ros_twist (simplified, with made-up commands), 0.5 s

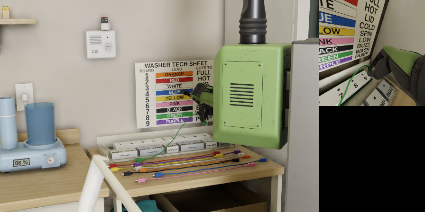R 481 -742 120, 30 -31 -90, -19 -95 26, 1, tips 15 36 124, 16 59 125, 6 45 62, -10 43 56. Base. Camera -249 1024 542, 47 -86 -19, -88 -47 -1

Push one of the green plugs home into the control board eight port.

twist: {linear: {x: 0.061, y: -0.013, z: -0.018}, angular: {x: 0.19, y: -0.62, z: -0.29}}
gripper: {position: 0.000}
thumb: {thumb_x: 0.000, thumb_y: 0.000, thumb_z: 0.000}
index: {index_x: 0.000, index_y: 0.000, index_z: 0.000}
middle: {middle_x: 0.000, middle_y: 0.000, middle_z: 0.000}
ring: {ring_x: 0.000, ring_y: 0.000, ring_z: 0.000}
cmd_vel: {linear: {x: 0.000, y: 0.000}, angular: {z: 0.000}}
